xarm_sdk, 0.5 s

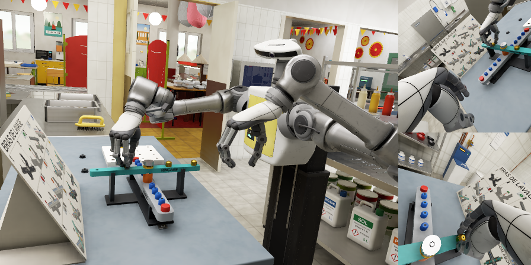R 676 154 123, 0 0 -100, 65 76 0, 11, tips 16 34 134, 26 61 136, 7 61 135, -11 47 60. L 467 451 220, 0 0 -100, -97 26 0, 36, tips 14 -24 134, 25 -77 135, 7 -77 135, -11 -77 131. Base. Camera 841 1063 440, -38 -90 -23, -92 37 9
right.set_servo_cartesian([676.3, 154.0, 123.1, 179.9, 0.1, 139.3])
right.set_gripper_position(87)
right.move_thumb(15.8, 33.9, 134.3)
right.move_index(26.0, 60.5, 135.5)
right.move_middle(6.6, 60.8, 135.2)
right.move_ring(-10.7, 46.9, 60.3)
left.set_servo_cartesian([467.1, 450.8, 219.8, 179.8, 0.0, -104.9])
left.set_gripper_position(297)
left.move_thumb(14.3, -24.2, 133.8)
left.move_index(24.8, -76.7, 135.4)
left.move_middle(6.6, -76.7, 135.3)
left.move_ring(-11.1, -77.0, 131.3)
base.move(0.0, 0.0, 0.0)

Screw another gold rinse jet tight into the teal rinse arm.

right.set_servo_cartesian([676.0, 153.4, 120.9, 179.9, -0.1, 119.2])
right.set_gripper_position(0)
right.move_thumb(16.9, 51.3, 129.2)
right.move_index(23.0, 49.5, 131.5)
right.move_middle(6.6, 55.8, 133.2)
right.move_ring(-10.7, 46.2, 60.6)
left.set_servo_cartesian([467.4, 450.7, 219.9, 179.9, 0.0, -104.9])
left.set_gripper_position(299)
left.move_thumb(14.4, -24.1, 133.5)
left.move_index(24.9, -76.8, 135.5)
left.move_middle(6.6, -76.5, 135.0)
left.move_ring(-11.1, -77.1, 131.6)
